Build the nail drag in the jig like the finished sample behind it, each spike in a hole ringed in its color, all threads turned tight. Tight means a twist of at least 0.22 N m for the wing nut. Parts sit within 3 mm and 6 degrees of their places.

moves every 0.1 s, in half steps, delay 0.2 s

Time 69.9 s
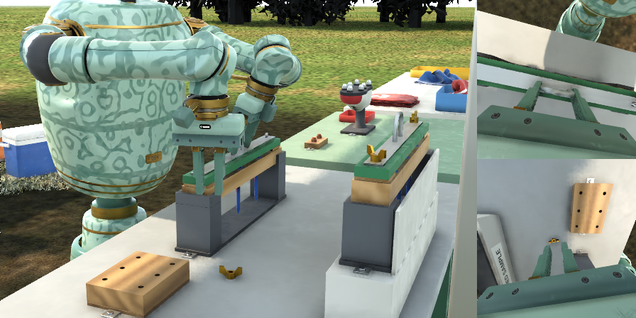C514 R487580501500600500402500518021e419526526 L500582590467593515541500591057e526544652

hold
hold
hold
hold
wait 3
R505508507500500500503 L501486502500498500500
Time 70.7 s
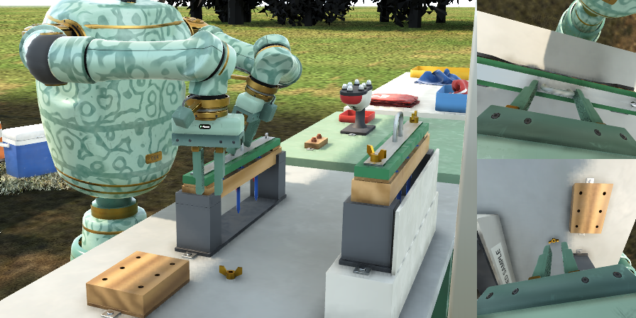C514 R487579501500600500402500518021e419526526 L500582590467593515541500591070e526544652

R510526515 L501458502502496499500
R520546525500500500518 L502428503504488495500
R526566533 L505406504505478489500
R528578536500500500517 L511404512505472487500
R529582538 L517416524504474488500
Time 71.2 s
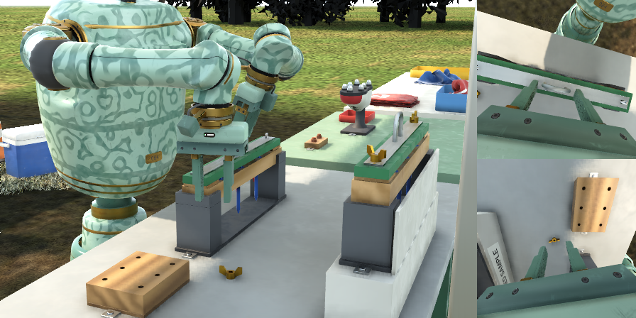C514 R490585503500600500402500518041e421529527 L501574590468594514537498593070e527537652

R528582532 L523438543505476489500
R524584527 L530460562505476489500
R517574520 L535480580504472488500e541482579
R508556511 L540496597504470488500e544492596
R501532504499500498503 L539508607504468488500
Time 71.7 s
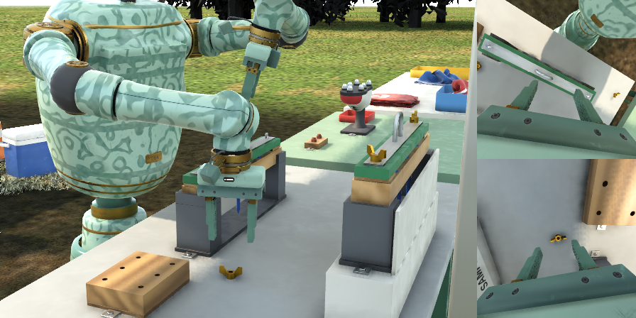C514 R497607512499600500402499518058e428540531 L506555598476596511513492599070e533519661

R498512501 L538516608504466488500
L535522608501466487500
L535526608501466487500
L536530609501466487500
L535530608502466489500
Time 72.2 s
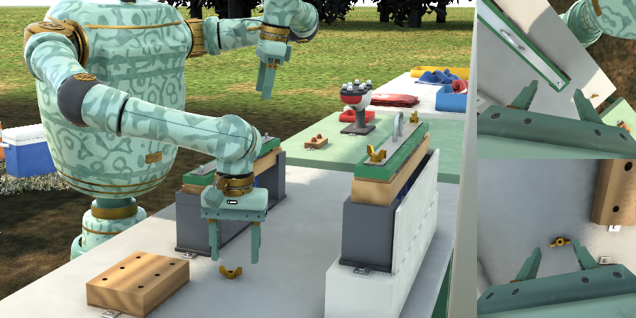C514 R498615513500600500402500518061e429545533 L515557624485599506483491598070e543518689

L534532606502466489500
L534534606499464488500
L533536604499466488500
L530538601497468490500
L527536586499474491500
